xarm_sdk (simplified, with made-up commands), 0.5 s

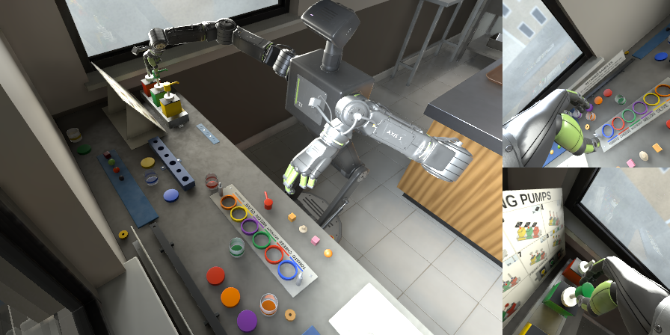R 483 -661 213, -2 0 -100, 13 -99 0, 20, tips 15 28 124, 24 60 124, 6 65 125, -10 43 55, -22 42 51. L 422 331 347, 1 1 -100, -100 0 -1, 59, tips 15 -10 124, 24 -84 126, 7 -84 125, -10 -40 66, -21 -39 59. Base. Camera 825 694 962, -38 -57 -73, -84 55 1
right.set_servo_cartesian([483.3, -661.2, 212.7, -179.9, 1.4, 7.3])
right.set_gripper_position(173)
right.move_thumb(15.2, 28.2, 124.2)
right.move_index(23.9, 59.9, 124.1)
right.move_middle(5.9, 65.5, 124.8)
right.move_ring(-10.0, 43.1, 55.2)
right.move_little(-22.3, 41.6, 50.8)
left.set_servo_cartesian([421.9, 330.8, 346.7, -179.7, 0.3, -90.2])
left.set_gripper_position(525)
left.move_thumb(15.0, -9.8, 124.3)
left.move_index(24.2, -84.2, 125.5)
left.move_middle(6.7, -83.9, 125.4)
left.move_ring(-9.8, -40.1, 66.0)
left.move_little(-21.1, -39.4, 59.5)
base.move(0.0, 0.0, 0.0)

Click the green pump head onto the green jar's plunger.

right.set_servo_cartesian([483.4, -661.1, 203.5, -179.9, 1.4, 7.2])
right.set_gripper_position(37)
right.move_thumb(15.2, 54.8, 114.9)
right.move_index(22.8, 55.0, 122.7)
right.move_middle(5.1, 43.6, 113.9)
right.move_ring(-10.1, 43.2, 54.9)
right.move_little(-21.9, 41.6, 51.1)
left.set_servo_cartesian([421.7, 330.9, 346.7, -179.7, 0.3, -90.2])
left.set_gripper_position(521)
left.move_thumb(14.9, -10.1, 124.3)
left.move_index(24.2, -85.0, 125.5)
left.move_middle(6.7, -83.7, 125.4)
left.move_little(-21.7, -39.5, 59.0)
base.move(0.0, 0.1, 0.0)
